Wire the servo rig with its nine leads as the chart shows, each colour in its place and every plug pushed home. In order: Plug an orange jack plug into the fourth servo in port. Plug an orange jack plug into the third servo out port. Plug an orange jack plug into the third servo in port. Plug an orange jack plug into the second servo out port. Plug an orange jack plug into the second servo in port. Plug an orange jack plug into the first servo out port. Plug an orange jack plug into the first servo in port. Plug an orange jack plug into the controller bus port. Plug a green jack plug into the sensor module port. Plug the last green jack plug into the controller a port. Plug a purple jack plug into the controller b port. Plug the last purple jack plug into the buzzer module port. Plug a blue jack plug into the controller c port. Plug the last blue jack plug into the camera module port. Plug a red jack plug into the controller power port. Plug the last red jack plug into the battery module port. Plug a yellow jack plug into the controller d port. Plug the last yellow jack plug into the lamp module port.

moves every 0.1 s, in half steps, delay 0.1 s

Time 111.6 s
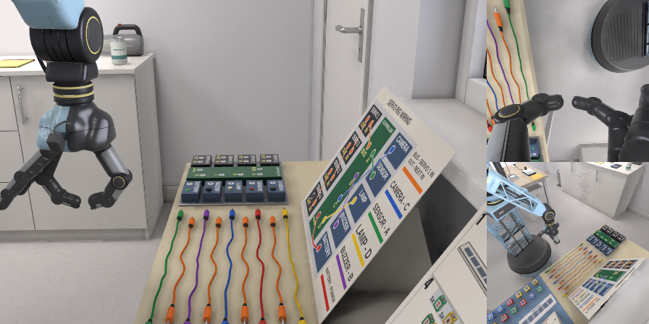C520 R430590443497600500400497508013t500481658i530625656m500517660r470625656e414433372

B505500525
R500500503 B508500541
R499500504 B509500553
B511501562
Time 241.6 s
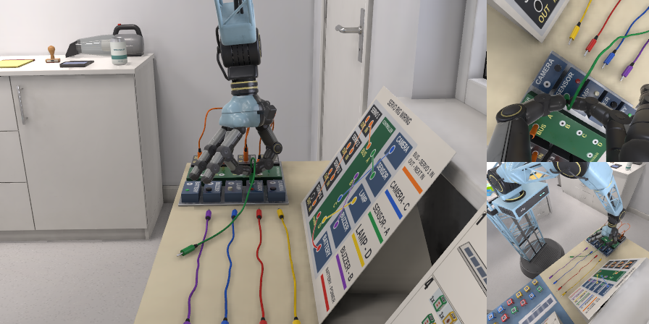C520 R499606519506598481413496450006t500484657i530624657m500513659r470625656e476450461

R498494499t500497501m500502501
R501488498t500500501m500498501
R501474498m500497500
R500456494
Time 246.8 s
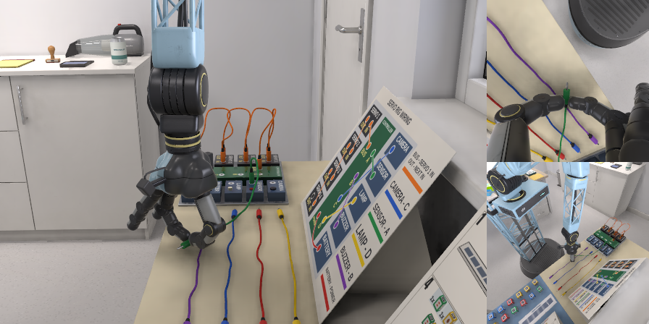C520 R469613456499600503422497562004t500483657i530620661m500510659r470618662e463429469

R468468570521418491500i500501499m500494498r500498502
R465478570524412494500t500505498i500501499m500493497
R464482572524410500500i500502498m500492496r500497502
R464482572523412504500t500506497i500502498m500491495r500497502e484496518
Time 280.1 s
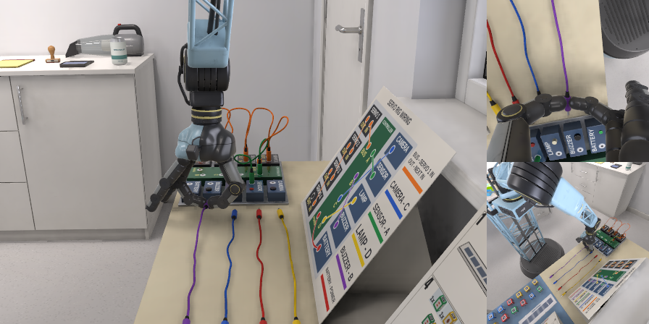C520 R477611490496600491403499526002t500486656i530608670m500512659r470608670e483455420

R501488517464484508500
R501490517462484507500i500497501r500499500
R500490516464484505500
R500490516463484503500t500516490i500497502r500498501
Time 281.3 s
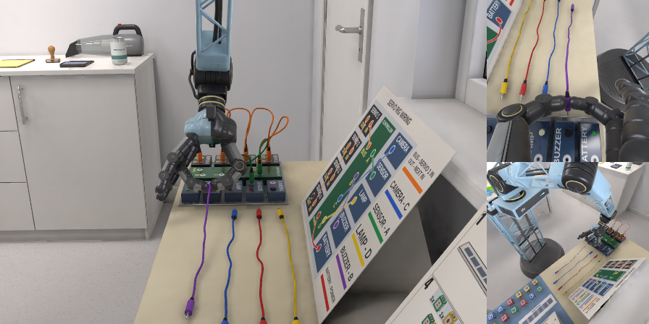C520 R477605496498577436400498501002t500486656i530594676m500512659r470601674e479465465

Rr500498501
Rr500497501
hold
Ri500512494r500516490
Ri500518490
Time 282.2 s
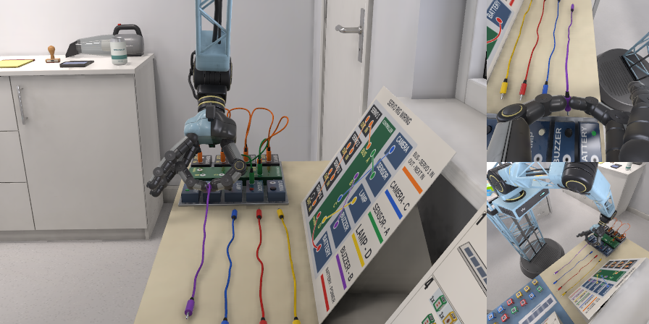C520 R477606496498577436400498500002t500486656i530613665m500512659r470617663e479465465

Ri500508493
hold
hold
hold
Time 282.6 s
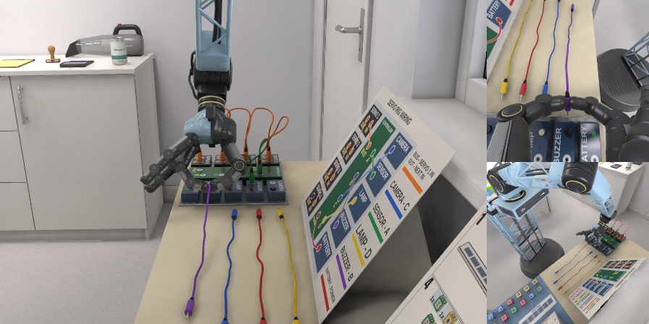C520 R477606496498577436400498501002t500486656i530625656m500512659r470626655e479465465

R499514510497498500500
R497524519
R496516523507500498500
R500498518520500499500
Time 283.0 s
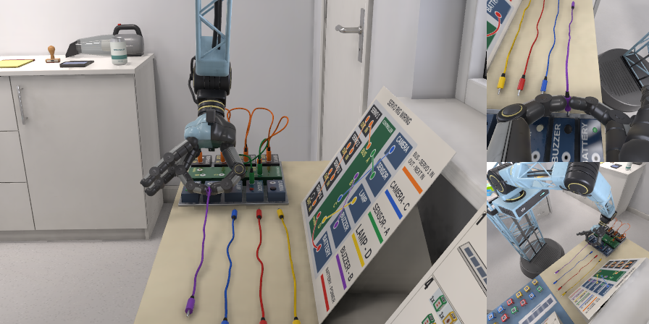C520 R477609499498576435400498500002t500486656i530626656m500512659r470626655e478468468

R500488518533500499500e514464438
R500486524541500499500
R499486528544502498500
R499490528544502498500
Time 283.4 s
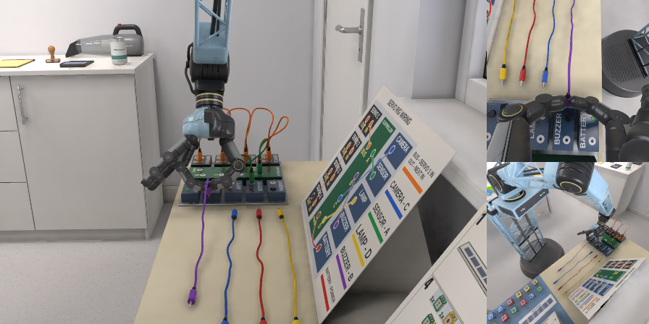C520 R477607502500589454400500500003t500486657i530626656m500513661r470626655e480462458

R500494524540500500500
R500494518534500500500
R499478510
R502456504507498501500
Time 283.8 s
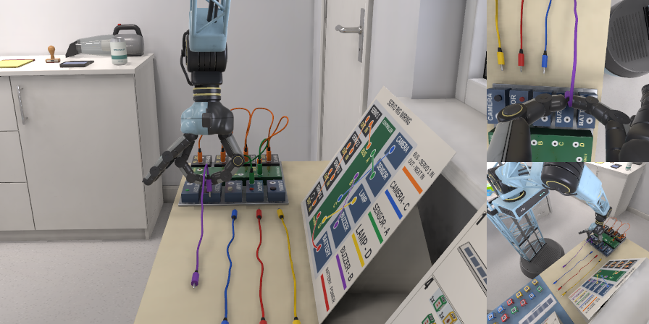C520 R477606507500598478400500500003t500486657i530626655m500513661r470626655e482456444

R506432511494486500500e488462495
R516424524487472499500e484464521
R529448555489446501500
R541478578494422500500
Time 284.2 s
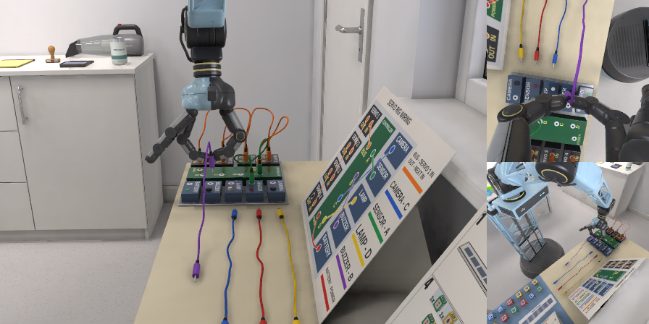C520 R479592511504597475401500485003t500486657i530626655m500513661r470626655e479449443

R547498589496410499500
R547504589498410499500
R536520574500426497500
R529538552500446497500
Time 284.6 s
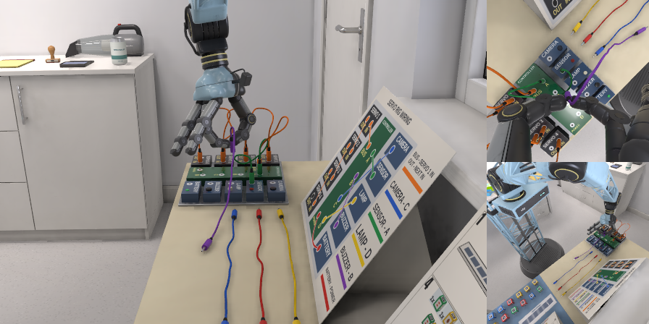C520 R489591529518596480428499430003t500486657i530626655m500513661r470626655e478451454

R516548527501470498500
R506546508
R498530499
hold
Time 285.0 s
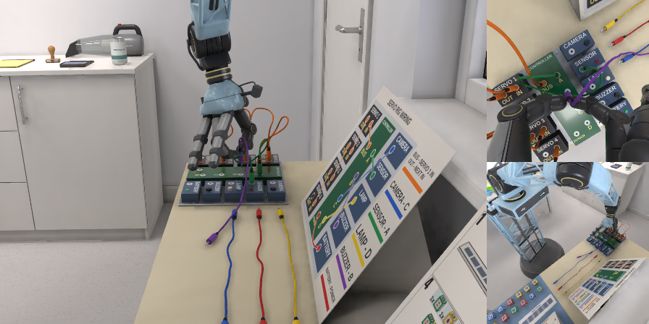C520 R492601534522596483442499418003t500486657i530626655m500513661r470626655e479458459

hold
hold
hold
hold
R500504500500500503500
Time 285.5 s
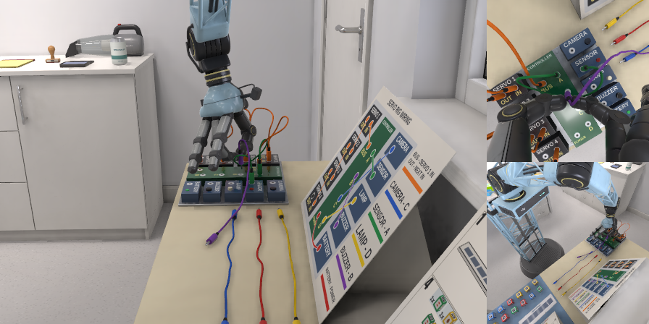C520 R492601534523596484442500418003t500486657i530626655m500513661r470626655e479459459

R500508500499500507500
R501510498498500509500
R500510500498500509500
R500512500499500507500
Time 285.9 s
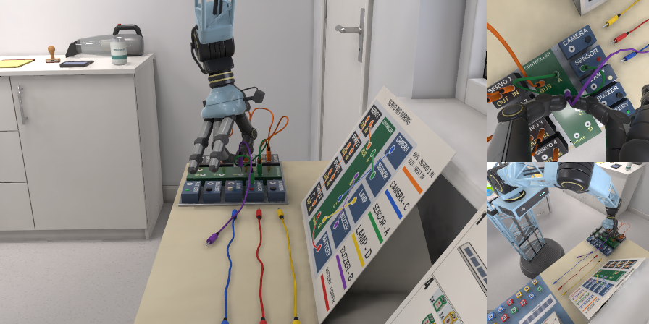C520 R492603534518597483442496418003t500486657i530626655m500513661r470626655e480461458

R500514500500500506500
R501514498
R498514499
R500518500
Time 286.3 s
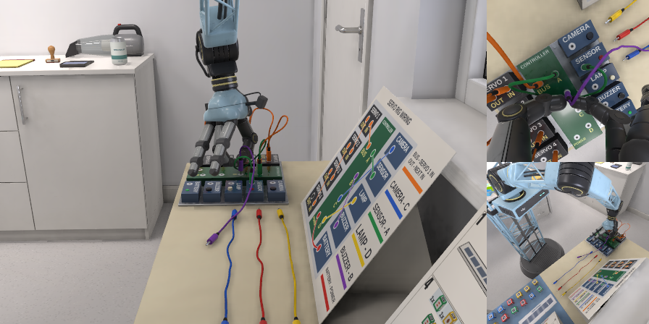C520 R492605534515597483443494418003t500486657i530626655m500513661r470626655e481464458

R500520500
R498520499
R498522499
hold
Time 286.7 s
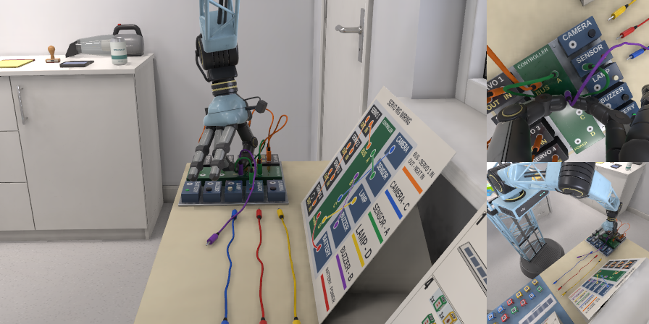C520 R492608534515597483442495418004t500486657i530626655m500513661r470626655e481466459

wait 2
R498512499t500496502i500499501m500503500r500498501
R498510499t500493502m500505499
R498506499t500492502m500506499r500499501
R501496498m500506500
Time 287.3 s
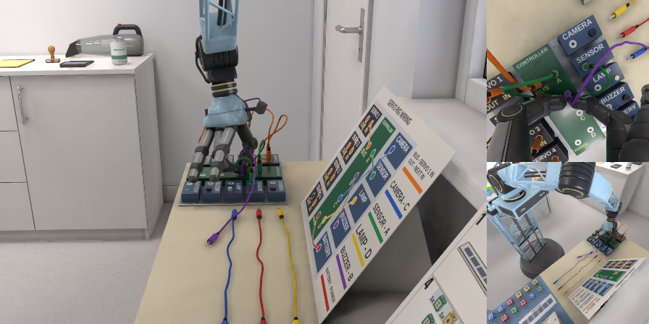C520 R492609534515597483443494418006t500484657i530625656m500514659r470624657e481467459

R500490500m500504501e502500491
R500486500t500499500m500501501
R500470500t500502500m500499501
R500446500t500504499i500499501m500498499r500499501
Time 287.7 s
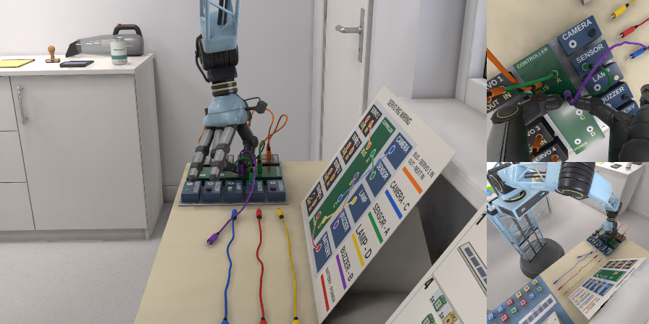C520 R492607534515597483443494418017t500479658i530625656m500519660r470625657e481467458

R500418500500502500500t500507498i500495504m500493497r500495505
R501402493502506501500t500501500i500500501m500499500r500500499
R496410462503522503500t500501499i500500501m500498499r500500499
R489434427506542505500t500498501i500502498m500502502r500504496
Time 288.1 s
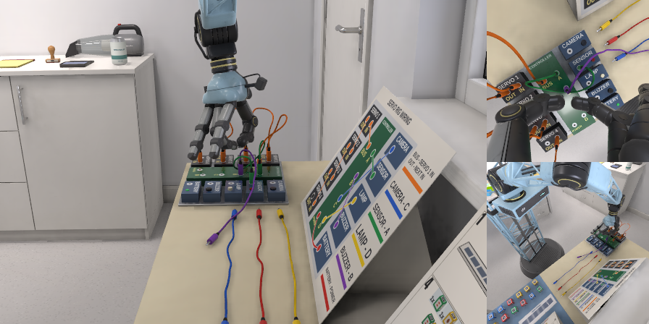C520 R492592534515597483441495419008t500483657i530622659m500515658r470622660e479455454

R486470395508560507500r500505496
R483498376509572508500i500501499e504472386
R481512369512576508500t500499500i500505496e501478377
R481516367513578506500i500505496r500501499e493474374
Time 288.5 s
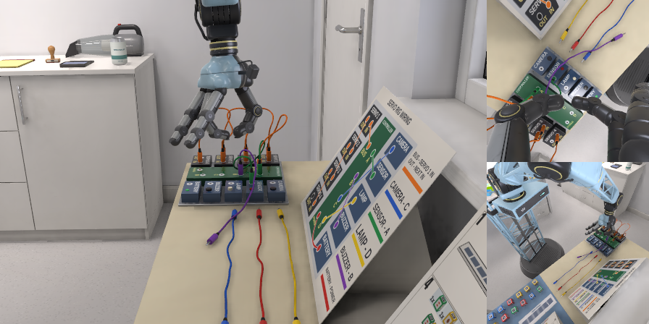C520 R489584514506599485415497448011t500482658i530620661m500516660r470624658e479444435

R481514367513576503500e483470379
R482516368513576501500e475468383
R483520371511574499500e471470393
R482530378510568498500e472480407
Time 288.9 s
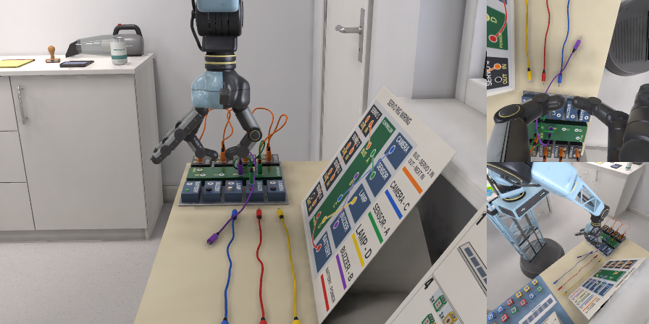C520 R484587487498600495400498500012t500481658i530624658m500517660r470625657e475438410

R486556406507548498500e492510440
R490578438504526501500
R495578466502510501500
R499560483
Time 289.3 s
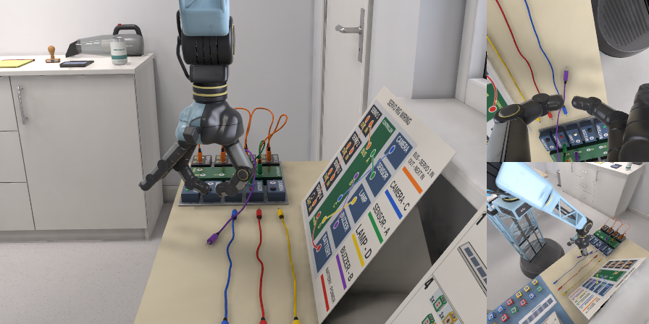C520 R481598468498600501407498536012t500481658i530623658m500517660r470625657e473439396

R500532494
hold
R500500500
hold
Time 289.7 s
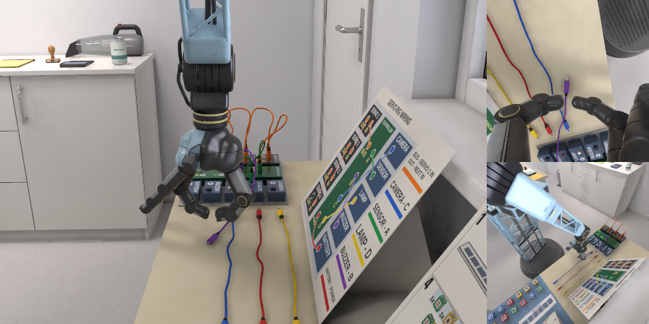C520 R481607466498600501407498538012t500481658i530623658m500517660r470625657e476445396

R500502500
R500516500
R498534499498502499500
R498546499
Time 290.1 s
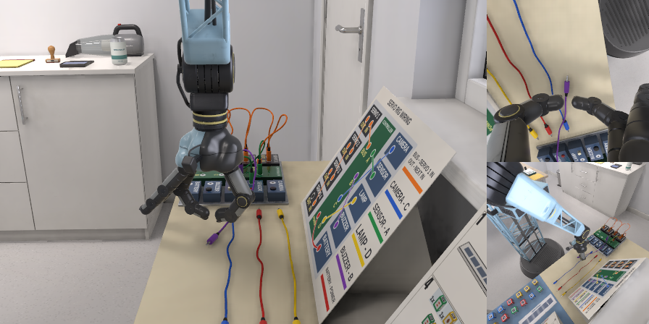C520 R481608465498600501407498538012t500481658i530623658m500517660r470625657e476446397

R498546499500502500500
R498536499500502500500
R501524498
R500510500
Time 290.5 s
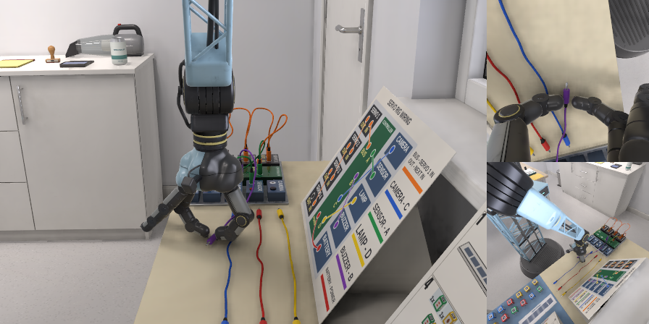C520 R481617465498600501408498539012t500481658i530623658m500517660r470625657e479453399

hold
Rt500499501
hold
Rt500501501m500499500
Rt500504501m500496501
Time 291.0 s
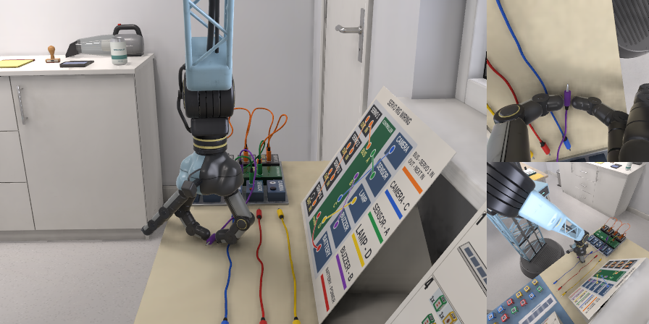C520 R481618465499600501408499539012t500481657i530623658m500516660r470625657e479454399

hold
Rt500504500m500495500
Rt500499500i500501499m500499499
Rt500505497i500499501m500489494r500497502
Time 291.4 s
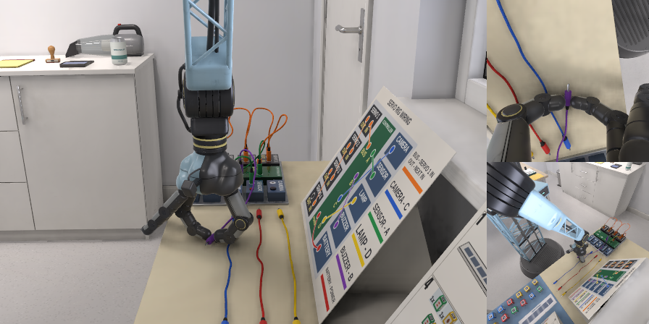C520 R481617465499600501408499539006t500484658i530623658m500514660r470625657e479454399

Rt500512492i500496504m500479486r500494505
Rt500517489i500492506m500473481r500493506
Ri500491507m500475482r500492506
Ri500492506m500474483r500492506
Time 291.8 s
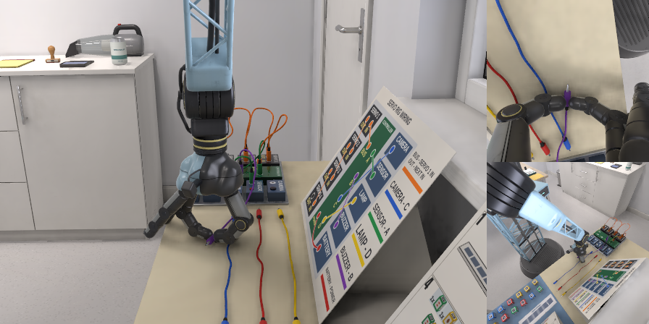C520 R481618465499600501408499539002t500485656i530617663m500511658r470620661e480454399

R500498500t500514492i500492505m500477485r500492506
R502476501t500513493i500492505m500479487r500492506e492482493
R498454509501494498500t500511494i500494504m500482489r500492506e487464491
R480444525508470497500t500509496i500494503m500485492r500492505
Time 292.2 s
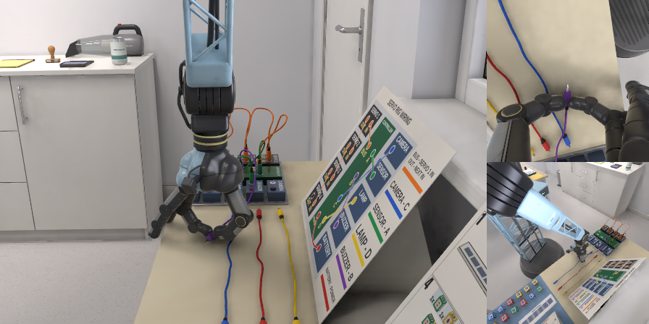C520 R481615466499600501408498539002t500485656i530608670m500511659r470613667e479453399

R462450544517446496500i500497501m500486492r500495503
R453466551523432498500e488468505
R451478553523430501500i500503499e493480508
R454484550521434503500e499496502
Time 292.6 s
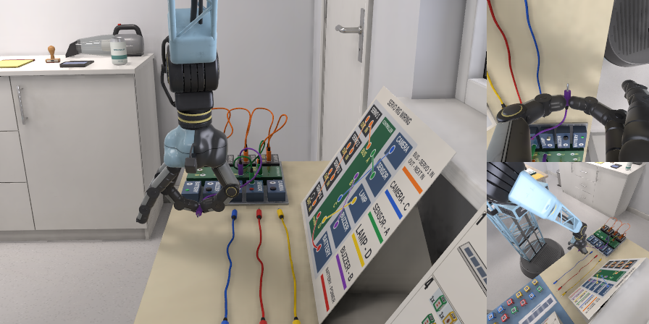C520 R473606475498599513400498500003t500485657i530604672m500511659r470607670e476444398

R460488542519442506500e502512486
R464490538518448507500e505544454
R464492538516452509500t500509494i500501499m500485490e508578427
R462492538515450510500e509600420
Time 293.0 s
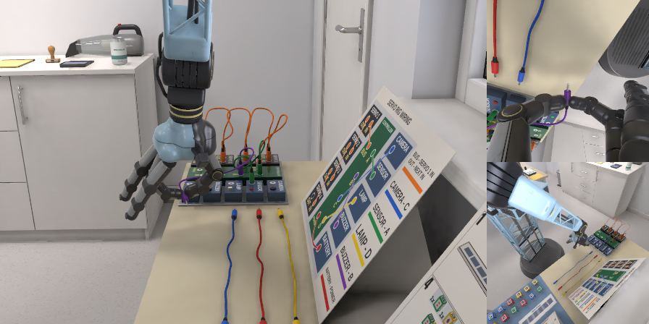C520 R464602485486596523411497455002t500485657i530606671m500511659r470607670e477451392

R462492538514448512500t500510494m500483490r500499500e510594445
R463492542515446513500t500511494i500499500m500483489r500498501
R461490545514444515500t500511493i500497501m500482488
R459490547512438516500
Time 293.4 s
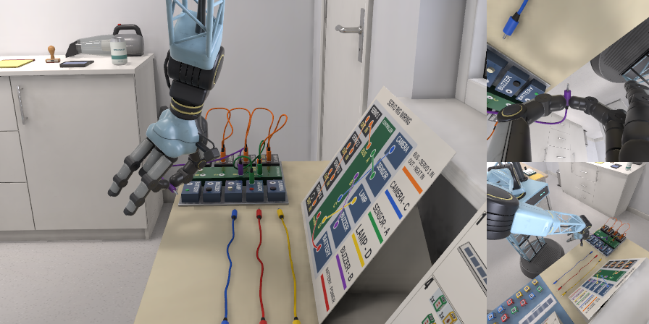C520 R457600492471593523432497427002t500485657i530606670m500511659r470605671e478465385

R457490550511436520500t500512493i500498501m500481488r500498501
R468504555510432525500t500512492i500498501m500480487
R484520561508432528500
R502532552505444528500t500513492i500498502m500479486r500498501
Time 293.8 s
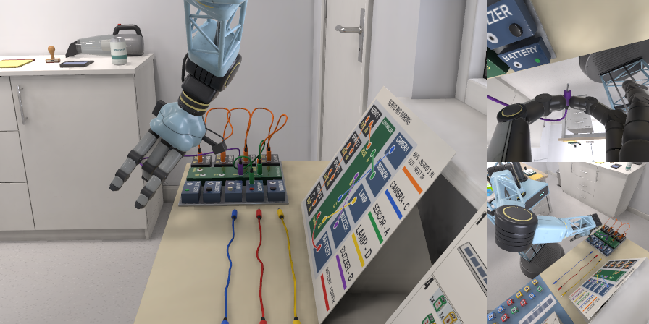C520 R449600504446584508480496402002t500485657i530603672m500511659r470604672e484489397

R514536539502462523500
R514526520499480513500t500515491i500498501m500476484r500497502
hold
R502502501500498500500t500516490i500498501m500475483r500497502
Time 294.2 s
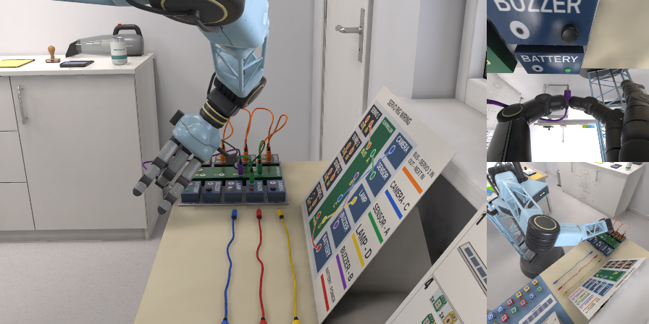C520 R451605509436577497499496400002t500485657i530601673m500511659r470602673e486500409

R501500498501500498500i500498501m500474483
hold
Rt500518489i500497501m500473481r500498501
Ri500497501m500472480r500497501
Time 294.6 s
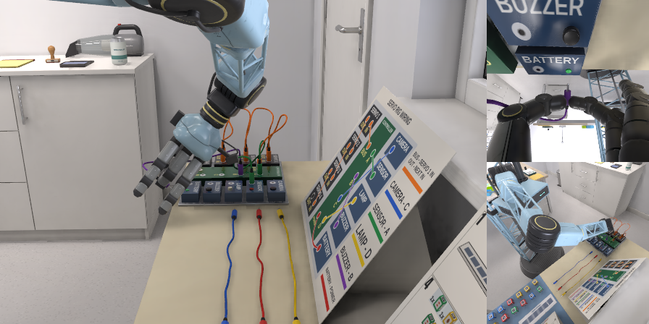C520 R451605509436577498499496400002t500486658i530597675m500511660r470598675e486500409

hold
Rt500519488i500498501m500471479r500497501
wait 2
Rt500519487i500512494m500470478r500512494
Ri500518490r500518490
Ri500517490r500517490
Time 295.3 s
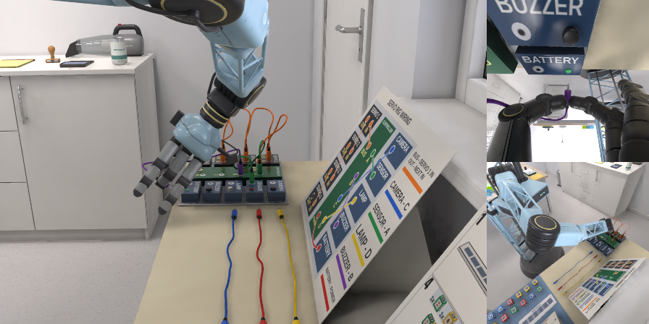C520 R451605509436577498499496400002t500486658i530601673m500511660r470601673e486500409

Ri500517488r500517488
Ri500515488r500515488
Rr500512490
hold
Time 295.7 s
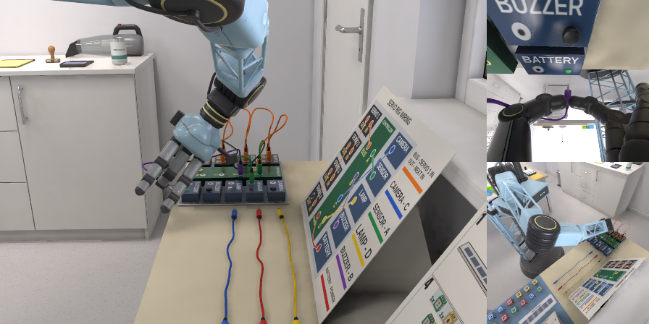C520 R451605509436577498499496400002t500486658i530622659m500511660r470622659e486500409

hold
hold
R514510499499500502500
R528518498
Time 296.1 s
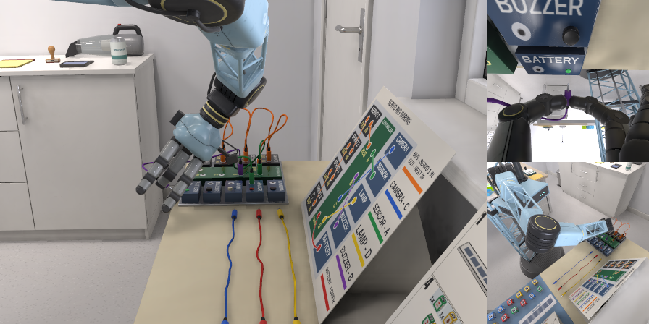C520 R452605509436577498499496400002t500486658i530625656m500511660r470626656e486500409

R530514499500500494500
R521502500502498483500
R516492500504498469500
R521488500503498457500
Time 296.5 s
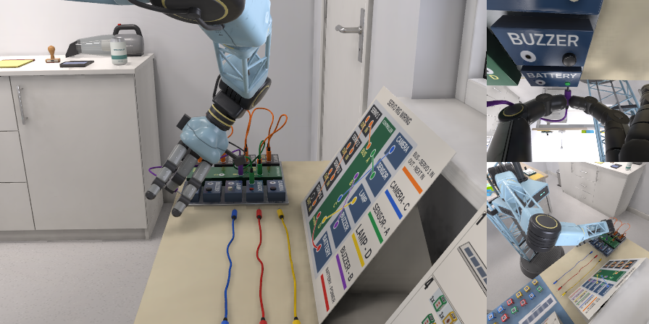C520 R456607509445583498499497400002t500486659i530625656m500511661r470626655e486496410

R528488498503500454500
R531492498503500454500e498414517
R525496498501498459500e497426521
R520494499502498464500
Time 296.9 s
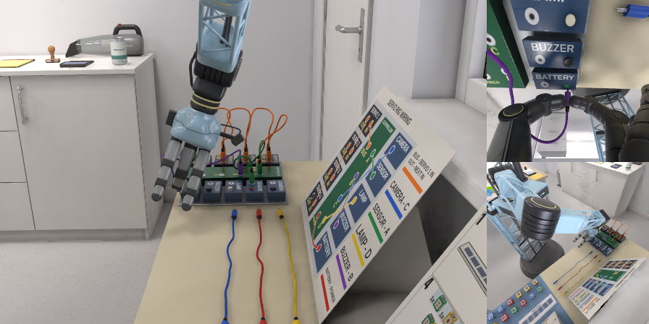C520 R461607509469595498499498400003t500486659i530625656m500512662r470626655e487482412

R510476501503500479500
R503456500502502494500
R509430505501506508500
R521418513500514516500
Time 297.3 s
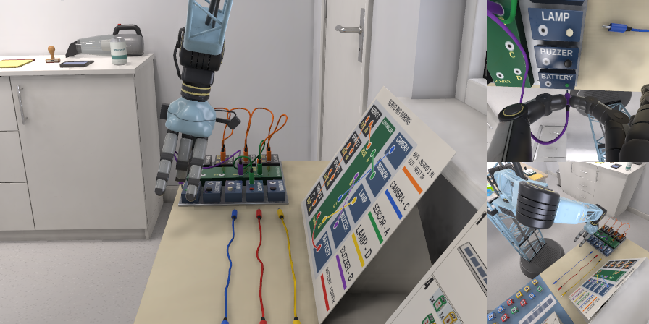C520 R463600509480598500498499400003t500486659i530625656m500512662r470626655e486472414

R550442533501532514500
R573478547502548507500
R565518544502544504500
R543544527502528501500
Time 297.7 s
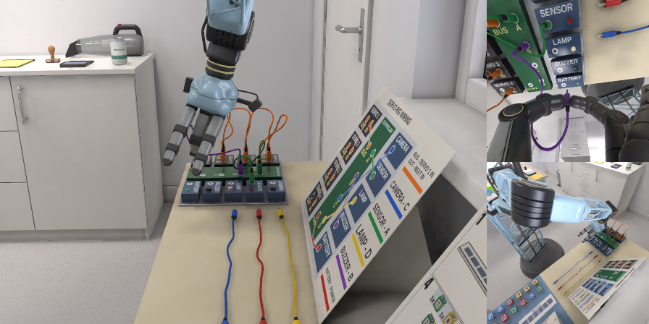C520 R475592517473596507470499404003t500486659i530625656m500512662r470626655e485470412

R519554511500514500500
R507546504e505534507
R500528500
hold
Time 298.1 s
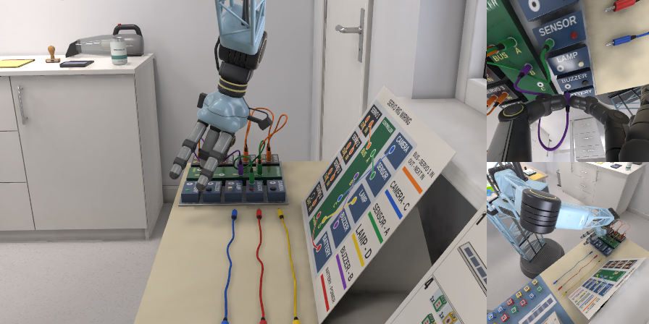C520 R478601519473596509465499406003t500486659i530625656m500512662r470626655e486477414

hold
hold
hold
R500504500500500503500
R500506500501500508500
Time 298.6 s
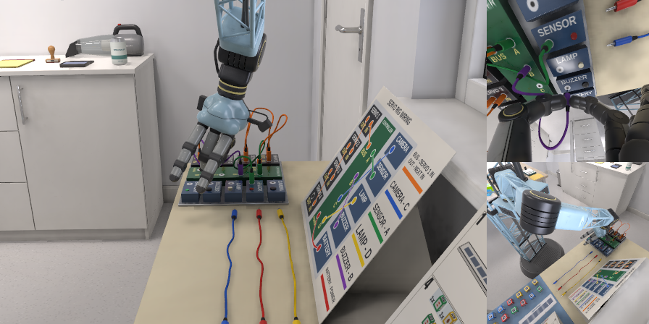C520 R478601519474596509465499406003t500486659i530625656m500512662r470626655e486478414

R502510501499500510500
R503510500499500507500
R500512500499500504500
R500512500
